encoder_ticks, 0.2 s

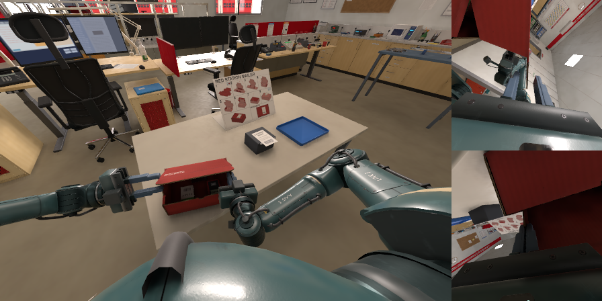R joints 58 37 -112 128 -28 -101 111, 423 -129 116, 96 -7 -26, 9 99 7, 2. L joints 91 54 -130 102 -154 -54 156, 400 95 196, -4 -100 0, 43 -2 90, 30. Torso joints 418. Base. Head -16 43. Camera 109 -23 551, 70 -20 -68, -27 -96 0
2711,2471,778,3502,1730,898,3311,2,3084,2666,572,3210,296,1437,3822,30,418,0,0,2048,1867,2537

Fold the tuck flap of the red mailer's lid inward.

2710,2468,783,3502,1738,894,3311,22,3082,2666,571,3208,295,1436,3821,0,418,0,0,2048,1868,2537
